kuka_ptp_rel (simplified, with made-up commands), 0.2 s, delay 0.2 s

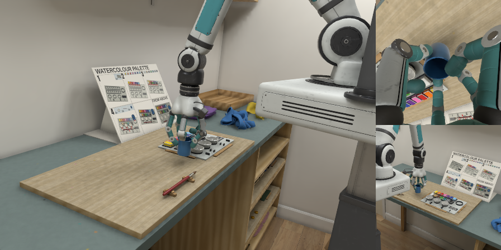R joints -21 32 129 1 20 8, 427 143 87, 0 0 -100, 98 22 0, 38, tips 0 -28 147, 26 -8 108, 16 21 147, -16 21 147, -26 -8 109. Torso joints 779. Base. Camera -187 875 406, 62 -74 -27, -75 -65 9

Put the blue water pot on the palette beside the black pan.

PTP_REL {A1 7.00, A2 0.81, A3 -2.89, A4 -0.05, A5 2.10, A6 -6.95}
GRIP(23.1)
